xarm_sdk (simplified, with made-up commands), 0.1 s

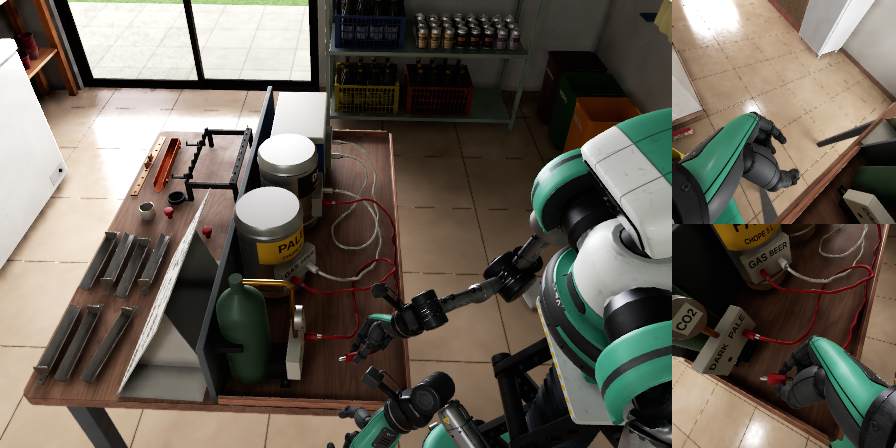R 456 -43 100, 57 44 -69, 15 -88 -44, 5, tips 12 33 124, 15 61 126, 6 45 62, -10 43 56, -22 42 51. L 487 163 163, 53 -51 -68, -33 -86 38, 28, tips 15 -17 125, 15 -76 126, 7 -44 74, -10 -40 66, -21 -39 60. Base. Camera 477 601 1080, 3 -73 -68, -100 -4 0
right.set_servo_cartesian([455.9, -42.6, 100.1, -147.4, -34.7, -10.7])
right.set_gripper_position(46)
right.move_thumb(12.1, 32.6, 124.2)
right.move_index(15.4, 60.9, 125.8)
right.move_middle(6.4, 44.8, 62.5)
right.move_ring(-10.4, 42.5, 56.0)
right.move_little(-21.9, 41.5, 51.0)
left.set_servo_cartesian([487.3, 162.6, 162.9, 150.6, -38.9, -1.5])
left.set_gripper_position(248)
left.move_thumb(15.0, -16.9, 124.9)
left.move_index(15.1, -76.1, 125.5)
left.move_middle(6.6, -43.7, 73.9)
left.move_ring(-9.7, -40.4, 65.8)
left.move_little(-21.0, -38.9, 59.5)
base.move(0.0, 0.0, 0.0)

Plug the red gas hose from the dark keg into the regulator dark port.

right.set_servo_cartesian([471.9, -38.8, 95.1, -147.2, -32.1, -19.8])
right.set_gripper_position(0)
right.move_thumb(15.1, 43.3, 121.3)
right.move_index(17.4, 49.5, 121.7)
right.move_middle(6.4, 44.8, 63.0)
right.move_ring(-10.1, 42.2, 56.0)
right.move_little(-21.4, 41.3, 51.2)
left.set_servo_cartesian([487.0, 162.8, 162.8, 150.5, -38.9, -1.5])
left.set_gripper_position(245)
left.move_thumb(14.9, -17.2, 124.9)
left.move_index(15.1, -76.0, 125.5)
left.move_middle(6.7, -43.7, 74.0)
left.move_little(-20.7, -38.8, 59.5)
base.move(0.1, 0.0, 0.0)
